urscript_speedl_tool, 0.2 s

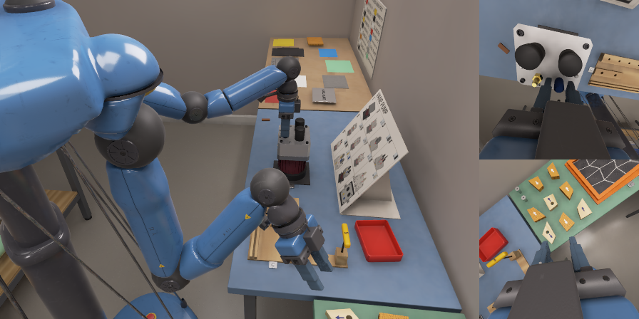R 151 618 439, 47 84 -28, -55 2 -84, 41. L 142 628 1033, 0 100 0, -12 0 -99, 30. Base. Camera 1650, -2 59 81, 100 3 0

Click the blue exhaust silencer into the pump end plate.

speedl(in_tool([0.000, 0.000, 0.000, 0.00, 0.00, 0.00]), a=5) # right
rq_move(145) # right
speedl(in_tool([-0.005, -0.001, -0.088, 0.00, 0.00, 0.00]), a=5) # left
rq_move(172) # left
set_base([0.000, 0.000, 0.00])
